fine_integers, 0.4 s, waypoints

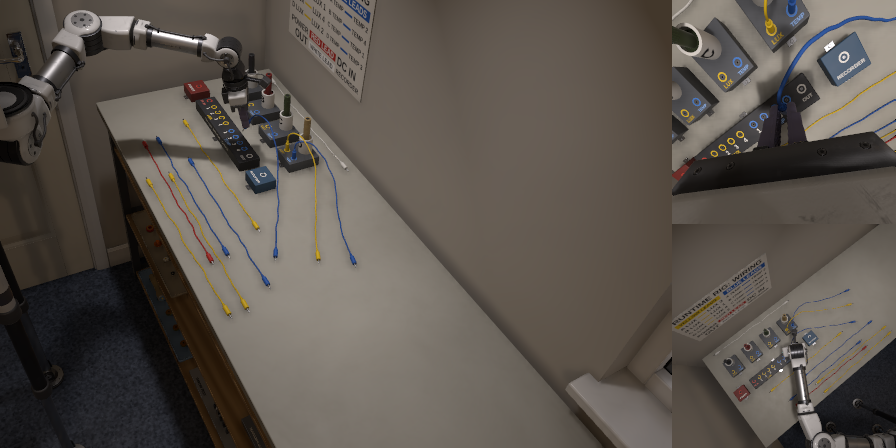R 843 89 982, 18 -8 -98, -41 -91 0, 10. Base. Camera 228 -1294 2047, 42 59 -69, 86 -49 10
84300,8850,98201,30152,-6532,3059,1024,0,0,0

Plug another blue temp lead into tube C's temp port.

89002,10678,97883,30174,-1501,7797,20,1,-2,0
